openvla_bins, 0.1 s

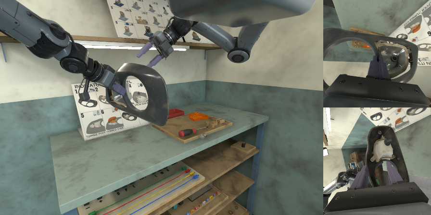R -71 -193 685, -73 68 1, 56 59 58, 53. L -159 -65 655, 45 38 81, -77 -29 57, 5. Base. Camera 1217, -2 -96 -26

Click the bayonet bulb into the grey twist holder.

143 140 133 132 128 116 143 128 132 130 130 134 146 0 128 128 128
